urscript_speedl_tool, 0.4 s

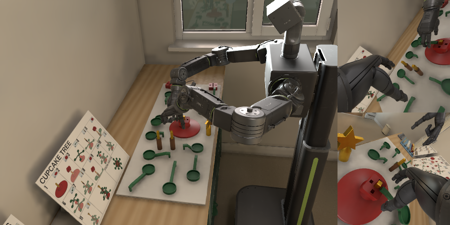R -28 892 1256, -7 100 -1, -22 -3 -97, 65, tips 13 0 105, 20 78 106, 6 77 105, -9 35 52, -18 33 48. L -38 779 1031, 0 100 0, 85 0 -53, 76, tips 13 5 104, 20 -84 105, 5 -84 105, -9 -34 56, -18 -33 50. Base. Camera 991, -4 57 82, 100 8 0

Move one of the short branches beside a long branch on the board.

speedl(in_tool([0.110, 0.135, -0.057, 0.06, 0.06, 0.44]), a=5) # right
rq_move(2) # right
set_thumb([0.000, 0.000, 0.000]) # right
set_index([0.000, 0.002, 0.001]) # right
set_middle([0.000, 0.004, 0.000]) # right
set_ring([0.000, 0.000, 0.000]) # right
set_little([0.003, -0.002, 0.004]) # right
speedl(in_tool([0.000, 0.000, 0.000, 0.00, 0.00, 0.00]), a=5) # left
rq_move(14) # left
set_thumb([0.000, 0.000, 0.000]) # left
set_index([0.000, 0.000, 0.000]) # left
set_middle([0.000, 0.000, 0.000]) # left
set_ring([0.000, 0.000, 0.000]) # left
set_little([0.000, 0.000, 0.000]) # left
set_base([0.000, 0.000, 0.000])
